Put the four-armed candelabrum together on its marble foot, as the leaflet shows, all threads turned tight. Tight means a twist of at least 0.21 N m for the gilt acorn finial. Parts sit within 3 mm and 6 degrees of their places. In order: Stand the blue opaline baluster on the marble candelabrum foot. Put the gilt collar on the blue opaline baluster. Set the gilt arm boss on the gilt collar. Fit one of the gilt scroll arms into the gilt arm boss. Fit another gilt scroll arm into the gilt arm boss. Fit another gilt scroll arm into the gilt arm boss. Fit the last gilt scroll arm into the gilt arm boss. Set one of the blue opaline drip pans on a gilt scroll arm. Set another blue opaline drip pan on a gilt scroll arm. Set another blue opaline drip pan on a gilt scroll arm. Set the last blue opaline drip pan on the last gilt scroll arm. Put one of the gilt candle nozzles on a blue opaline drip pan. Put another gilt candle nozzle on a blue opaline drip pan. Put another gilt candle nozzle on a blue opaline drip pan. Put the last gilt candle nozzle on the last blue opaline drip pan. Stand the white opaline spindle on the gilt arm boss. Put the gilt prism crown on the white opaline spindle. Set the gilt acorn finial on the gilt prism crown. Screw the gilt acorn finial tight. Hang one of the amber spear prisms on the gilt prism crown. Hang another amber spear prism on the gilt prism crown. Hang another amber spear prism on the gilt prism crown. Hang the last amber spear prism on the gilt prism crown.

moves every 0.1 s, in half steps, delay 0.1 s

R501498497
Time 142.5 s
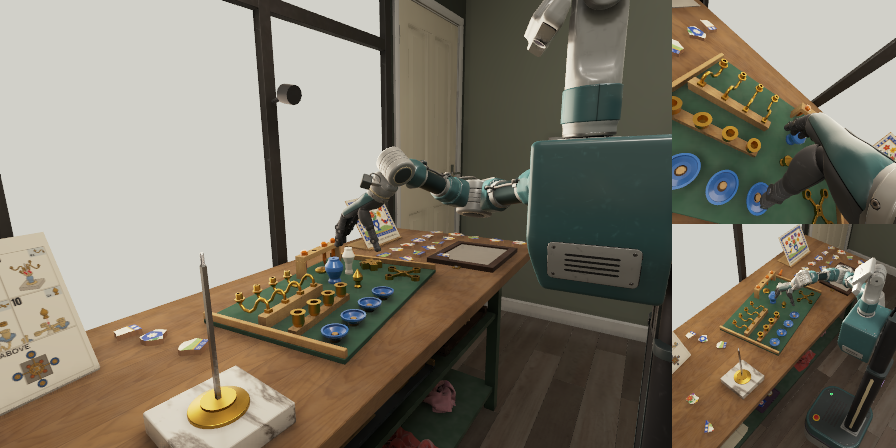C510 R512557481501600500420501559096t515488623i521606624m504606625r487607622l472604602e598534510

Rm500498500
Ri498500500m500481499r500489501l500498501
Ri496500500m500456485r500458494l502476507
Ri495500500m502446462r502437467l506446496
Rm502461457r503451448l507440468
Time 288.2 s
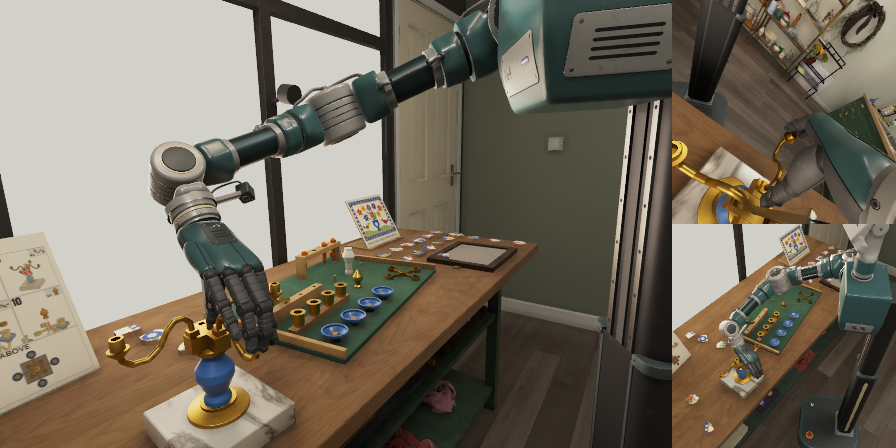C510 R467552363498600492578497437096t515488623i521605624m504607625r487608621l472603603e501480433

Rm501499500
Rt499499500
hold
Rt499499500
Rt499499500m500499501
Rt500499500
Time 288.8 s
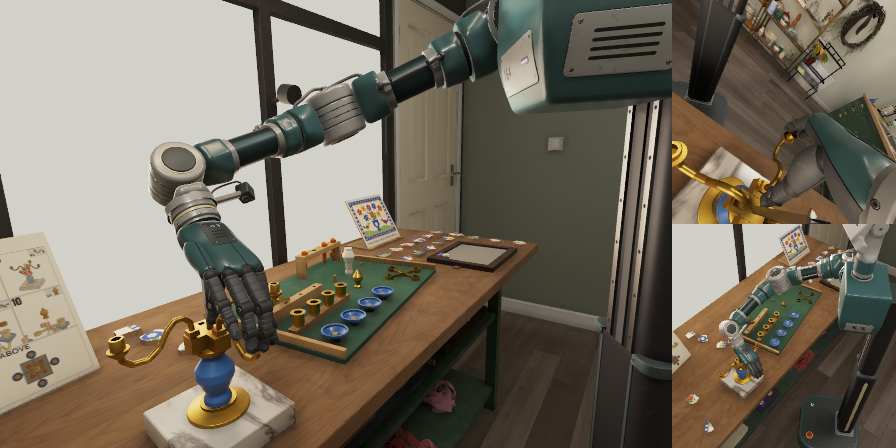C510 R467552363498600492578496437096t515488623i521605624m504607625r487608621l472604603e502480433

Rt500499500
R505492497t500498499
R510472493
R512458489t500499500e496476514
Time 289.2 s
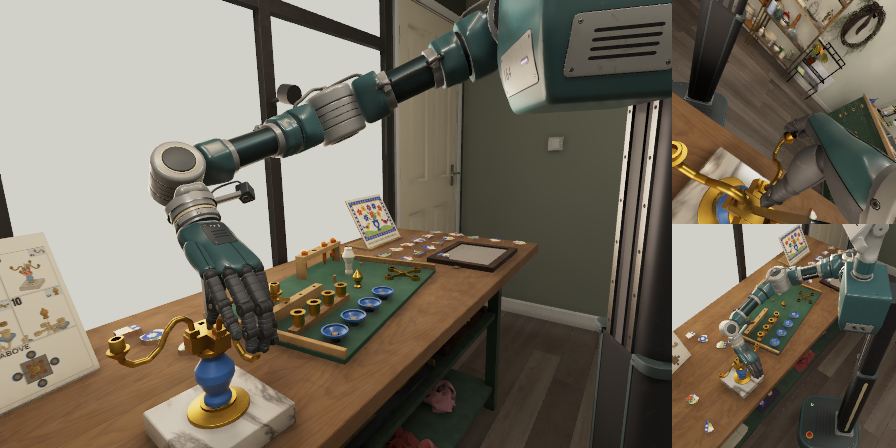C510 R468551363498600492578496437096t515487623i521605624m504607626r487608621l472604603e501479434

R512458489m500501499e495474512
R513468491
R508482494500502500500
hold
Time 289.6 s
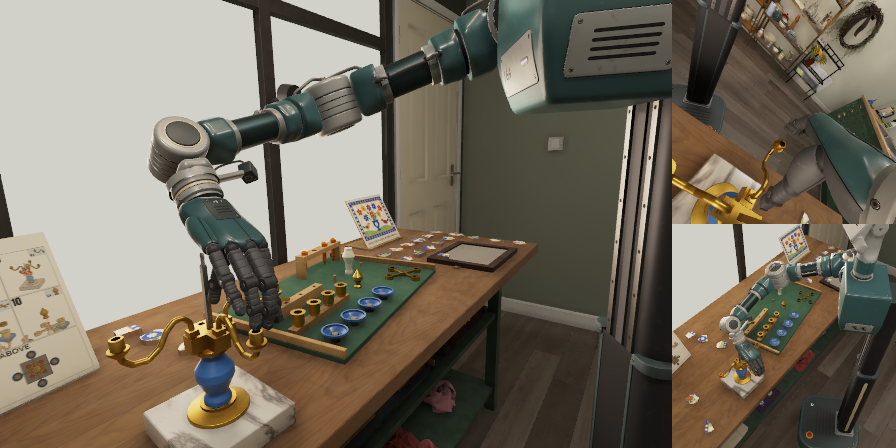C510 R470543361498600492578497437096t515486622i521605624m504607625r487608621l472604603e500475437

R502500499
hold
R502500499
hold
R502500499
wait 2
Rm500499500
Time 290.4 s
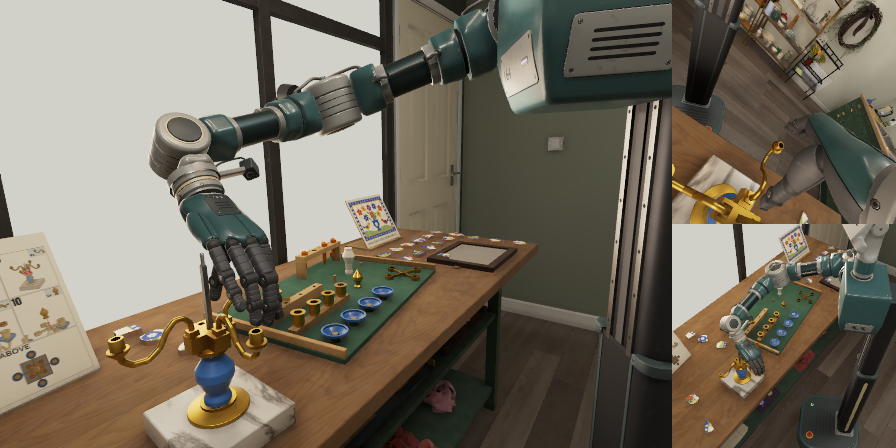C510 R470543361498600492577497437096t515486623i521605624m504608625r487608621l472604603e500476437

Ri499501499m500487500r500495501
Rt500501500i497501499m500461491r500469500l501486505
R502500499i495501499m501445469r501439477l505455501
Rm502455455r503443451l507439476
Rm502478462r506470453l506456452
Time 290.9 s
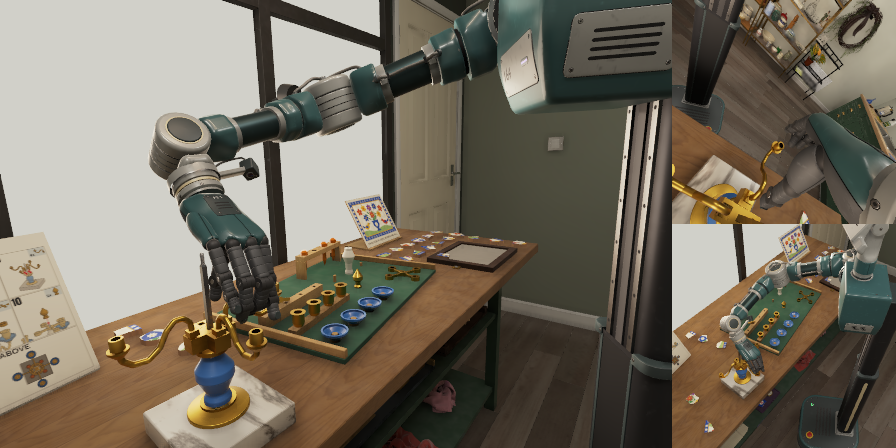C510 R470543362498600492577497437076t515488623i517602625m504556603r485555608l472567609e500476437

Rr501494471l504486461
Rr499500490l501500481
Rr500500495l501501493
Rr500500498l501500498
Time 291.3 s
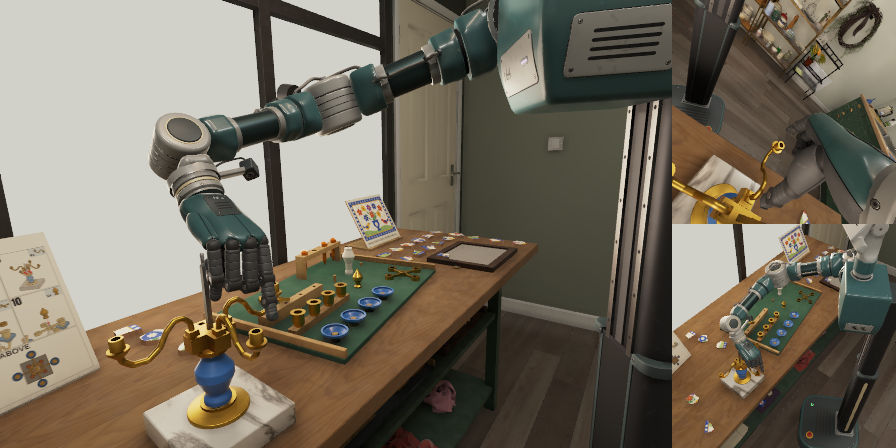C510 R470543362498600492577497437070t515488623i516602625m506543575r490540568l478539562e500476437

Rl500500499
hold
hold
R510480511501508502500t500510502i499497501
R517464527499516503500t500515502i499491501
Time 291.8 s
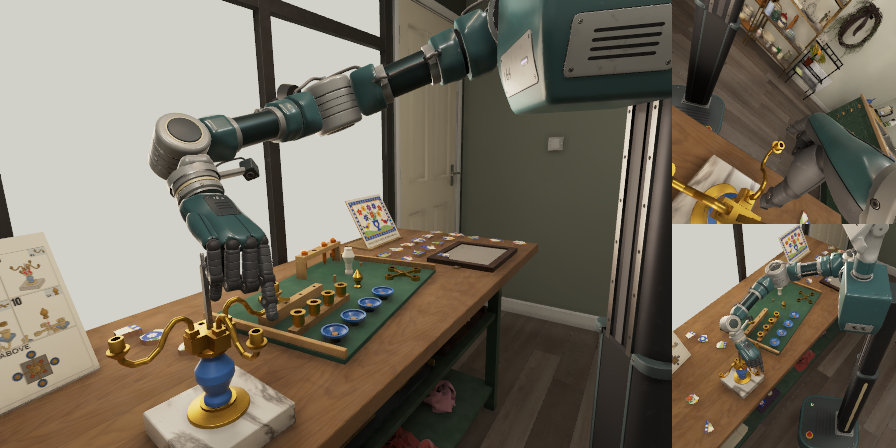C510 R470542362497600492576497435068t515490623i515601625m506543575r490540566l478539560e501475439

R513468543500526504500t500517501i500489500
R506484551500534504500t500512500i500491499
R502496546500538504500t500511500i500491499e526488572
R500502538500538504500t500513500i500488500e526488563
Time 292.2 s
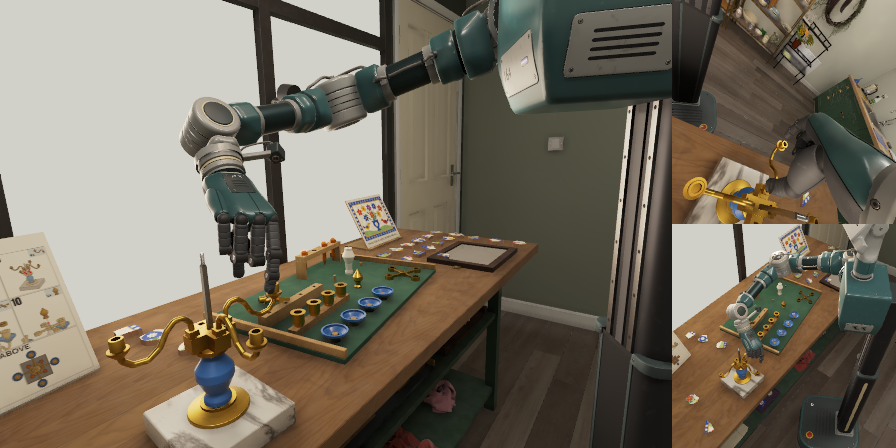C510 R472537373492599494559499419042t515509624i515588625m506543575r490540566l478539560e506472456

R500504534501538506500t500513500i500487500e527490556
R500504534503538505500t500510500i500488500e527490551
R501504536503538505500t500508500i500490500e527490547
R499506537503536505500t501507499i501490499m500500499r500500499l501500499e528490544
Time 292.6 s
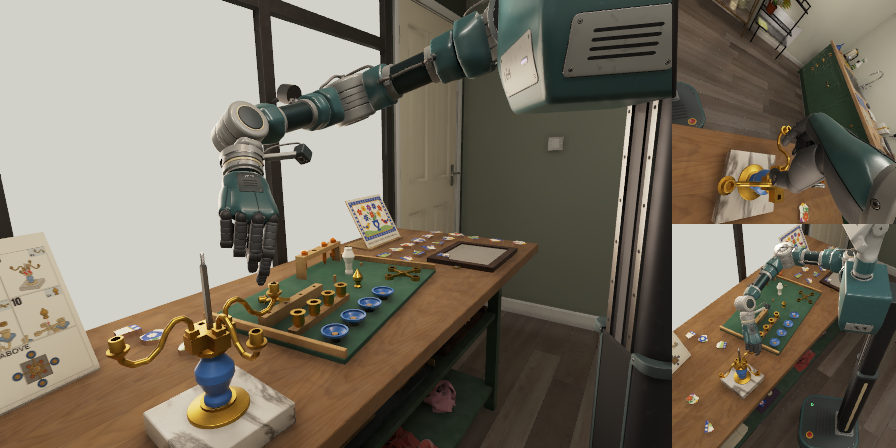C510 R471538381487599498533503406020t515522624i515572625m506543575r490540566l478539560e512469467

R498506535503536505500t500499500i500499500r500501500e525488539
R498508535503538505500t500499500i500499500e523486535
R497508533503538505500t501514496i502486496m500500499r500500499l500500499e520484530
R497508533505538504500t500501500i500499500m500500501r500499500l500500501
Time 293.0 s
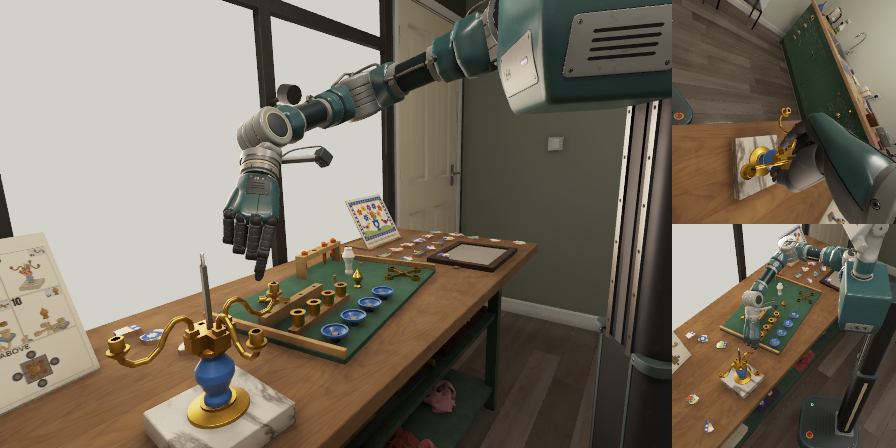C510 R470540389484599505506506400012t515527624i516565624m506543573r490540566l479539559e517466475

R499510532504538503500t500507499i500495499m500501500r500500499l500500499
R497510533504538503500t499494502i498507502m500500501r500500501l500500501
R498510535506538503500
R497510533506538503500
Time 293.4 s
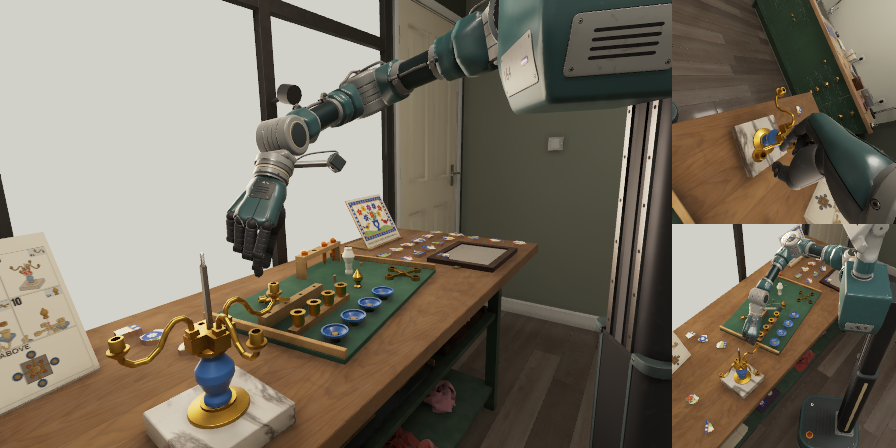C510 R470542397484598513478509403012t515528624i515566625m506543574r490540566l479539560e521464480

R497510533505538502500
R495510534505538502500i500501500
R495512534505538502500
R496510531505538502500
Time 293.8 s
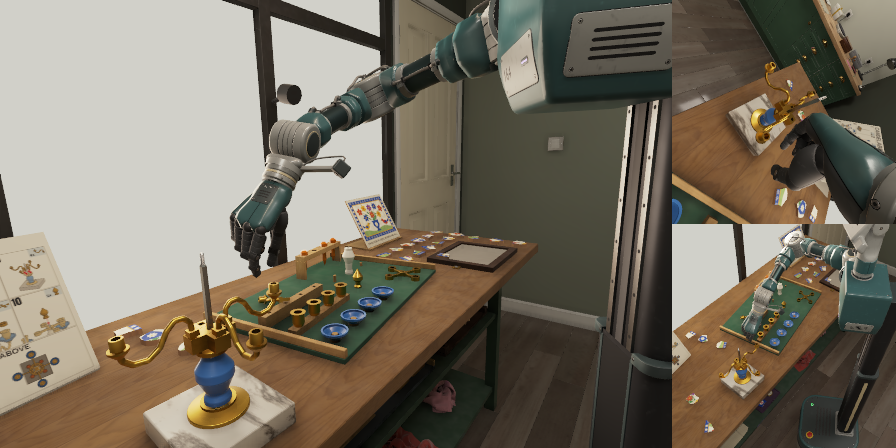C510 R469545405487597521451512414015t515526624i515568625m506543574r490540566l479539560e526467483

R496510531505538502500
R494510532507538501500
R495514534507538501500
R494512532507538501500
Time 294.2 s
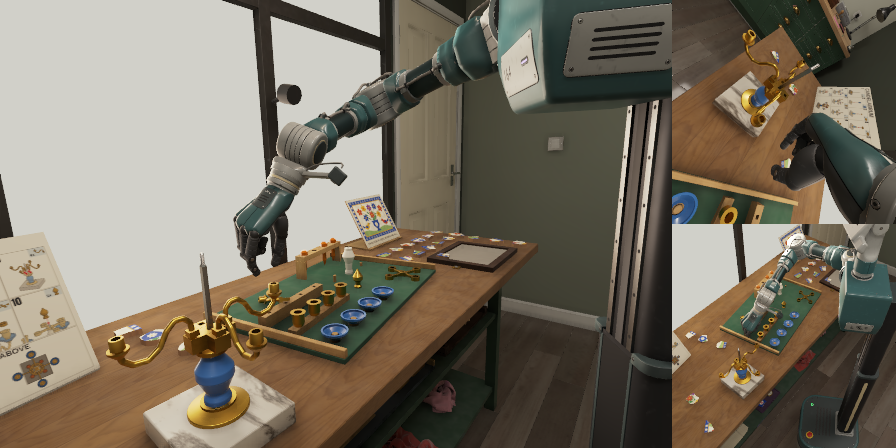C510 R468547413494596528429515431015t515526624i515568625m506543574r490540566l479539560e528471484

R495512534506536499500
R495512534506536499500e501508497
R494512535506538499500e498506496
R493512533506538499500e497508495
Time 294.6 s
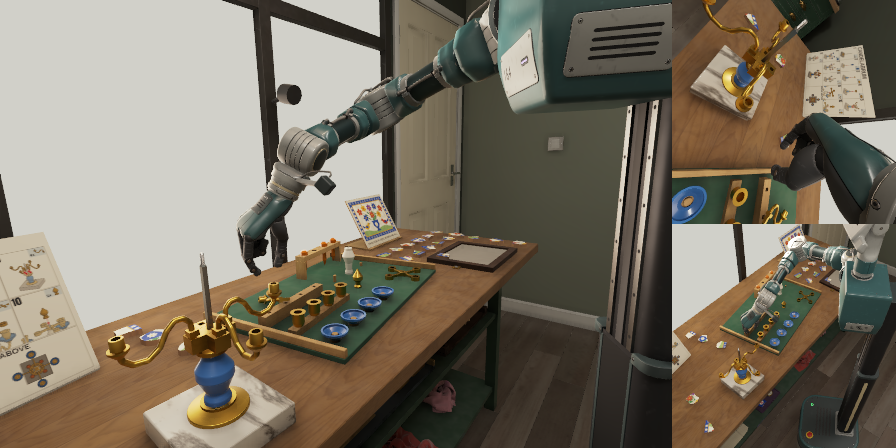C510 R467550422503594533413519455015t515526624i515568625m506543574r490540566l479539560e529474483

R493512533506538499500
R494512532506536499500
R494512532505536497500
R493512533505538497500
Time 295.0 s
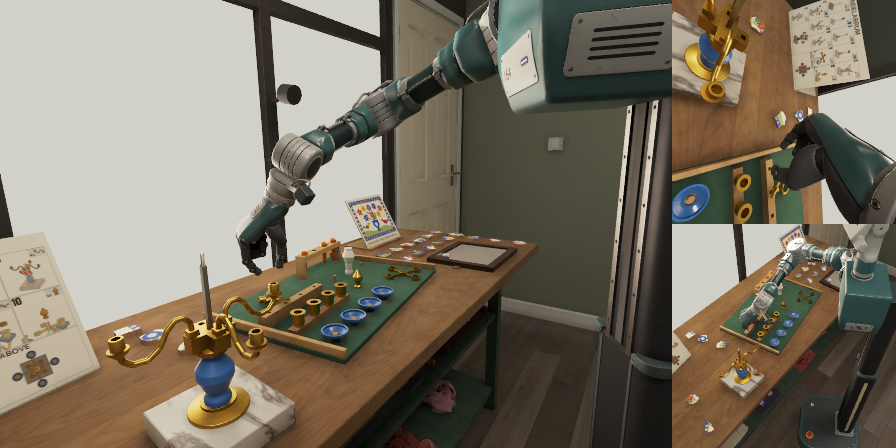C510 R465553429514593534404521481015t515526624i515568625m506543574r490540566l479539560e528476482

R493512533505538497500
R495514534505536497500
R495514534504536495500e490504489
R494512535504538495500
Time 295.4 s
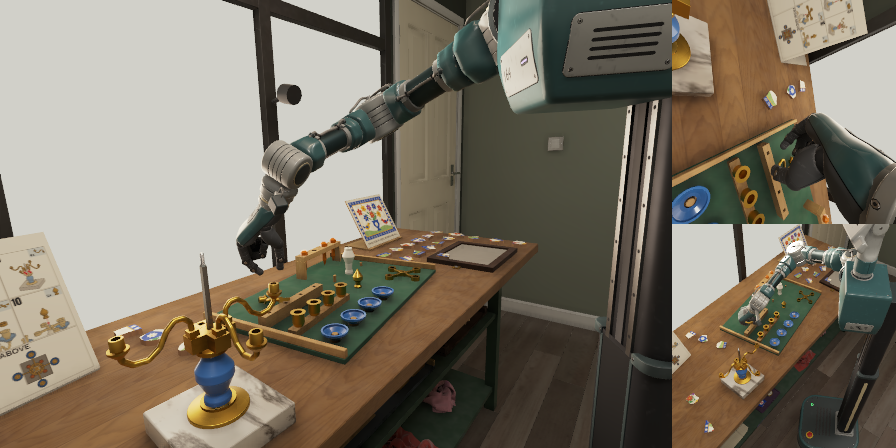C510 R464556437526591532403524509015t515526624i515568625m506543574r490540566l479539560e527478480

R491512534504538495500
R494514535504538495500
R494514535504538495500
R496514536503536496500
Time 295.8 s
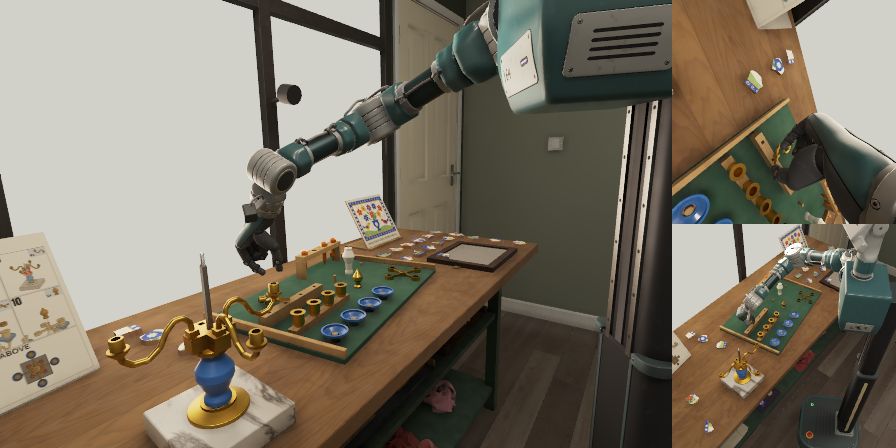C510 R463559445537589525411527537015t515526624i515568625m506543574r490540566l479539560e525480477

R495514534503536496500
R494516535502538495500
R494516535502538495500
R496516536502536495500e486506482
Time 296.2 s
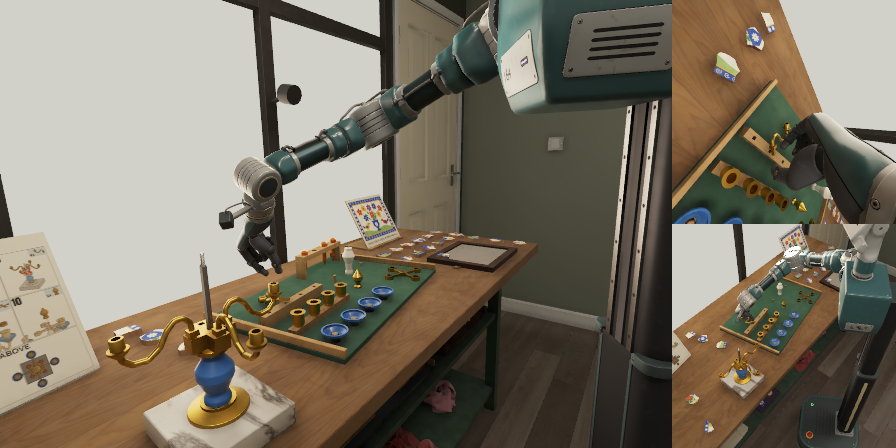C510 R462562453546588514426529561015t515526624i515568625m506543574r490540566l479539560e523483474

R495518534502536495500e485506481
R494520537502538495500e486510478
R495528539500538496500e486516473
R496536540500536496500
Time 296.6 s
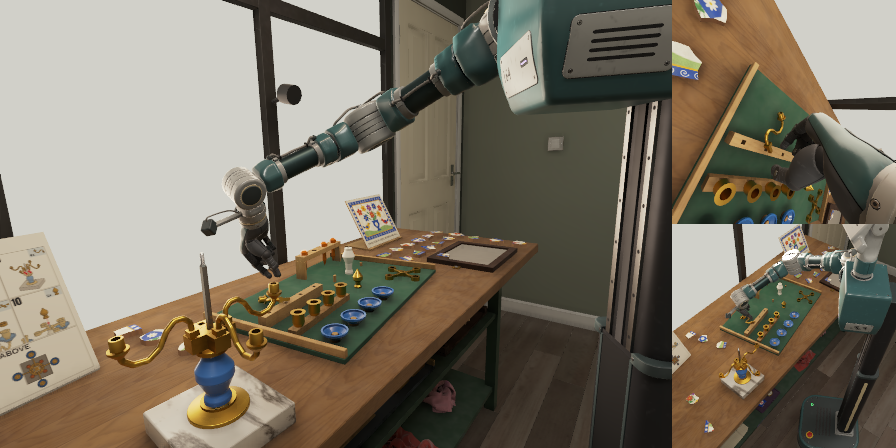C510 R461567461552585501447532579015t515526624i515568625m506543574r490540566l479539560e521485470

R499546532501526497500
R500546521502514499500
R500528509
R501508502500500500500
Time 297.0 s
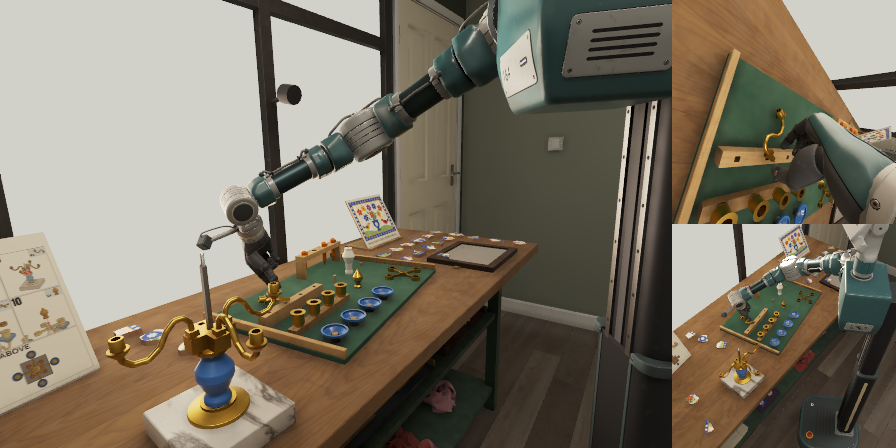C510 R460576466553584494459532585015t515526624i515568625m506543574r490540566l479539560e519489464

hold
hold
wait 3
R501496497
hold
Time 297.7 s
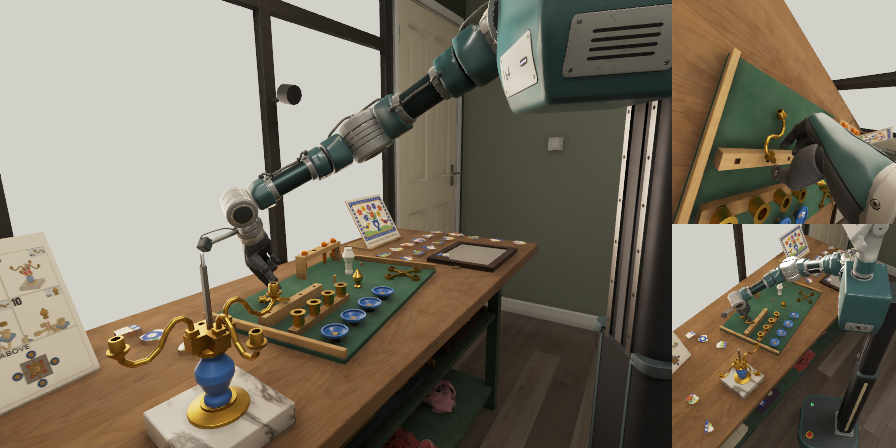C510 R460576466553584494458533585015t515526624i515568625m506543574r490540566l479539560e518489464

hold
R503498496
hold
R505508497
R511522499
R514532497
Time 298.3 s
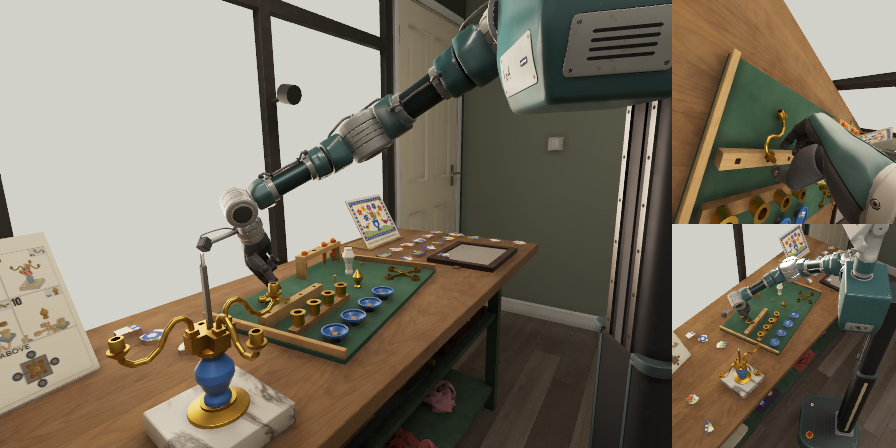C510 R460577466553584494458533585015t515526624i515568625m506543574r490540566l479539560e519490463

R513534495
R509524495
R505510497
hold
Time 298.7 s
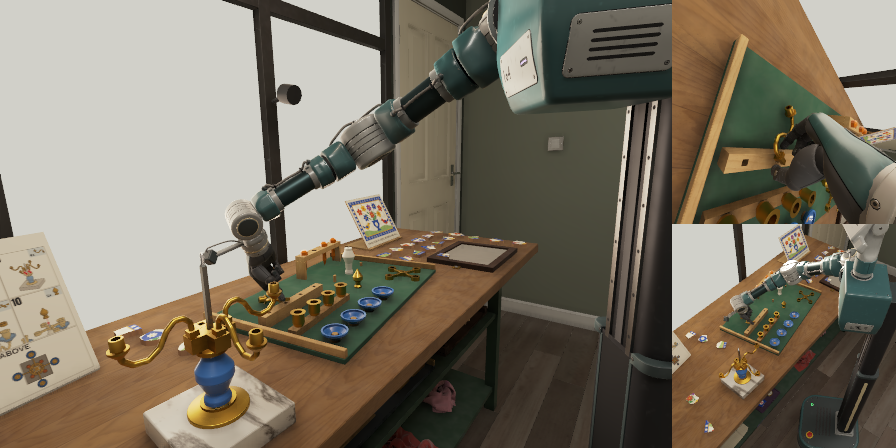C510 R462584466554584494458533585015t515526624i515568625m506543574r490540566l479539560e519493461

hold
Rt501504500i500498500
Rt500506500i500495500
hold
Rt500505500i500495500
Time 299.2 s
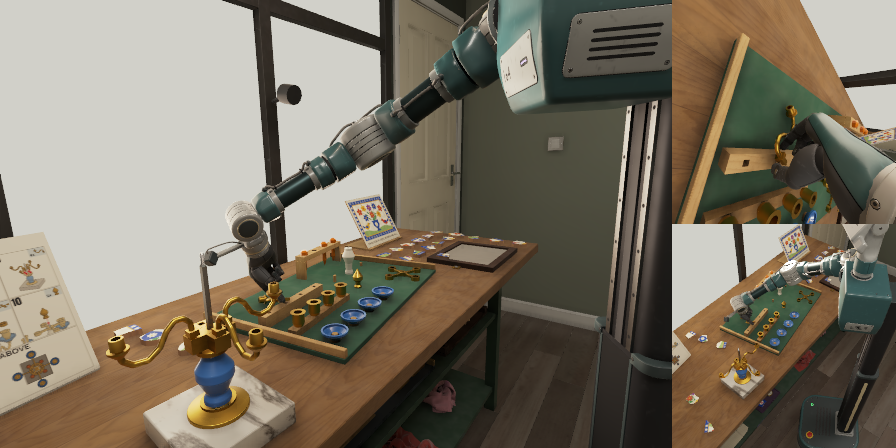C510 R462584466553584494458533585009t515530625i515565625m506543574r490540566l479539560e519493461

Rt500505500i500495500
Rt500505500i500495500
Rt500505500i501495500
Rt501505498i501495498r500500499l500500499
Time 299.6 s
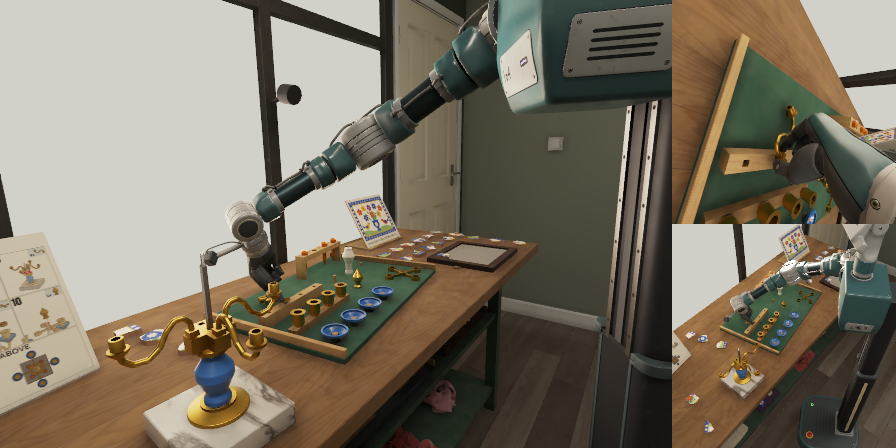C510 R462584466553584494458533585003t515534625i515561626m506543574r490540566l479539560e519493461

Rt501512495i502488495m500500497r500500497l500500497
Rt502519492i503481492l501500497
Rt502519493m500500497r500500497l501501497
Rm500500497r500500497l501501497
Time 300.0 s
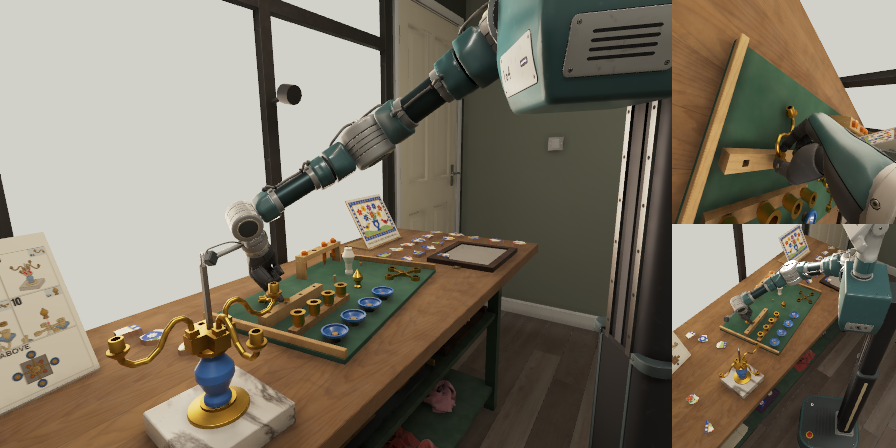C510 R462584466553584494458533585000t515536624i516559625m506543572r490540564l479539557e519493461

Rm500500497r500500497
Rm500500497r500500497l500500498
Rm500500497r500500497l500500498
R502494499
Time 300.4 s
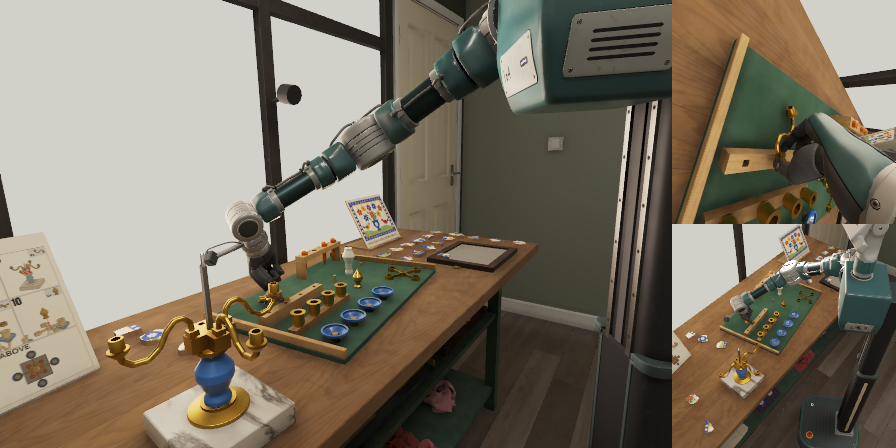C510 R462584466553584494458533585001t515536624i516559625m506544568r490540560l479540554e519493461

R502476499m500500497r500501498l500501498
R499460503499500503500
R488460520496498514500m500500497r500501498
R479472538490496523500
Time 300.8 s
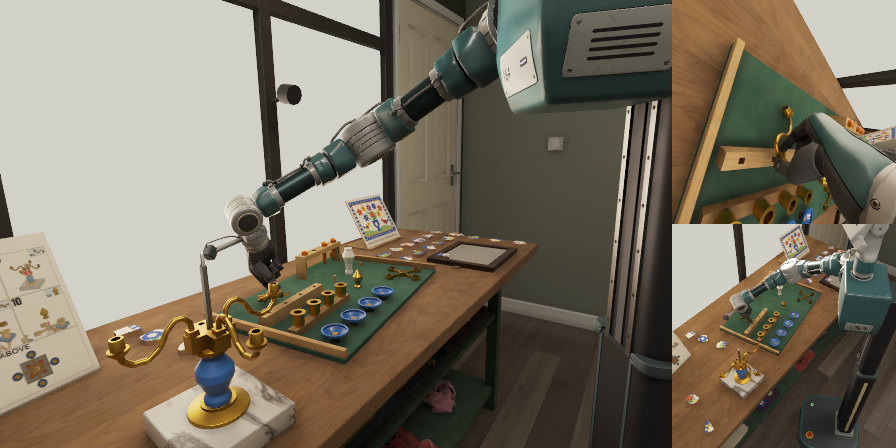C510 R462578467552585493457532584000t515536624i516559625m507544565r490541558l478541552e521490467

R480482544486494530500m500501498r499501499l500501499e536480556
R486490541485492532500
R487490541484492533500
R491492543484494533500r500502499
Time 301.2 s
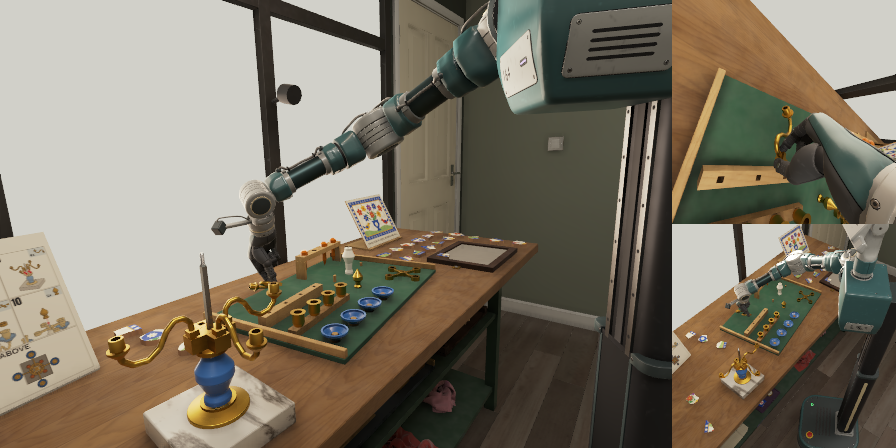C510 R457576476533594487446530579001t515536624i516559625m507545563r490542556l478542551e531487479

R495494543484494533500
R500496543484492533500
R505496545481492533500
R513496545480494531500
